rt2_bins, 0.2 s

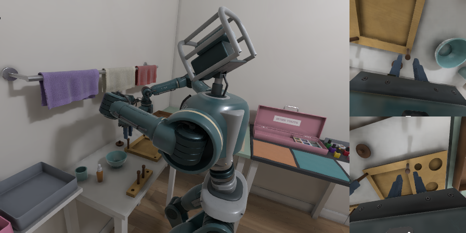R 484 -279 121, 0 1 -100, 1 -100 -1, 30. L 486 -99 106, 0 -1 -100, -1 100 -1, 30. Base. Camera -52 633 586, 32 -88 -36, -92 -38 10

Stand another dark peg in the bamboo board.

0 117 128 128 128 128 128 186 120 135 140 128 128 128 186 128 128 128
